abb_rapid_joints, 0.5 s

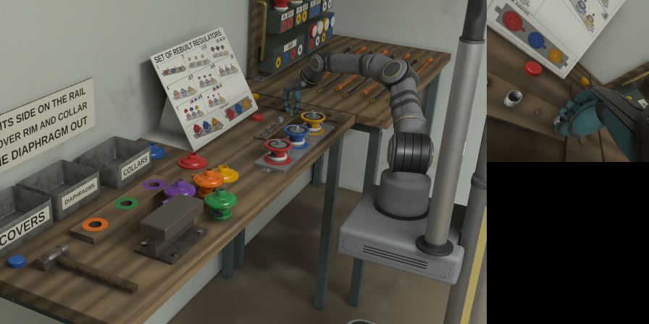R joints 72 58 56 64 -45 42 -1, 537 -380 27, 0 0 -100, 93 -37 0, 13, tips 13 25 105, 20 50 106, 6 50 106. Torso joints 406. Base. Camera -240 1667 850, 38 -82 -42, -90 -44 4
MoveAbsJ [71.8,57.6,55.7,63.8,-44.6,42.1,-1.3], vmax, fine, tool0;
g_MoveTo 12.8;
Set_thumb [13.0,24.6,105.0];
Set_index [20.0,49.6,105.8];
Set_middle [5.6,50.3,106.1];
Set_torso [405.7];
Set_base [0.0,0.0,0.0];

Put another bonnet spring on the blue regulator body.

MoveAbsJ [71.9,55.5,57.1,62.2,-42.9,45.5,-2.3], vmax, fine, tool0;
g_MoveTo 0.0;
Set_thumb [14.0,41.3,99.0];
Set_index [18.9,41.3,102.5];
Set_middle [4.6,42.8,101.9];
Set_base [0.1,0.0,0.0];
